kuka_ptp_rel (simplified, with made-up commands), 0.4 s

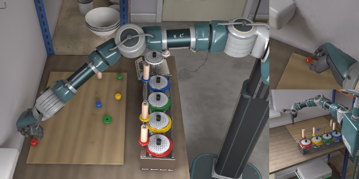R joints 81 78 -120 43 80 -43 69, 373 -807 60, 0 1 -100, 5 -100 -1, 21, tips 15 22 124, 15 72 125, 6 44 74, -10 40 66, -21 39 60. Torso joints 776. Base. Camera 942 -274 1047, -66 -18 -73, -27 96 1

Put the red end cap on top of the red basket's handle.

PTP_REL {A1 -1.00, A2 -0.38, A3 0.15, A4 -1.52, A5 1.44, A6 0.46, A7 -0.88}
GRIP(20.7)
